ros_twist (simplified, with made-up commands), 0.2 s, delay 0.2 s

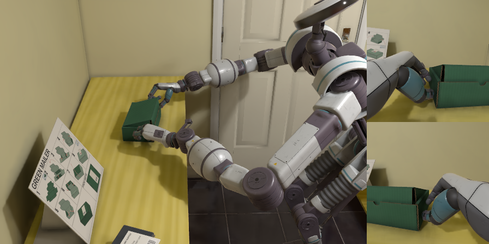R 796 -366 851, 54 53 -66, 83 -23 50, 9, tips 21 37 153, 23 80 155, 9 54 93. L 839 -89 847, 39 -67 -63, -87 -5 -49, 23, tips 21 -36 153, 30 -80 154, 6 -79 155. Base. Camera 765 1513 1902, -5 -85 -52, -100 7 -1

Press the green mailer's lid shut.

right_twist: {linear: {x: 0.000, y: -0.056, z: 0.115}, angular: {x: -0.09, y: 0.31, z: 0.10}}
right_gripper: {position: 0.001}
right_thumb: {thumb_x: 0.000, thumb_y: 0.010, thumb_z: 0.000}
right_index: {index_x: 0.001, index_y: -0.012, index_z: 0.000}
right_middle: {middle_x: 0.000, middle_y: 0.000, middle_z: 0.000}
left_twist: {linear: {x: -0.027, y: 0.169, z: 0.093}, angular: {x: 0.00, y: 0.00, z: 0.00}}
left_gripper: {position: 0.020}
left_thumb: {thumb_x: -0.003, thumb_y: 0.045, thumb_z: 0.011}
left_index: {index_x: 0.000, index_y: -0.026, index_z: 0.007}
left_middle: {middle_x: 0.000, middle_y: -0.009, middle_z: 0.007}
cmd_vel: {linear: {x: 0.000, y: 0.000}, angular: {z: 0.00}}
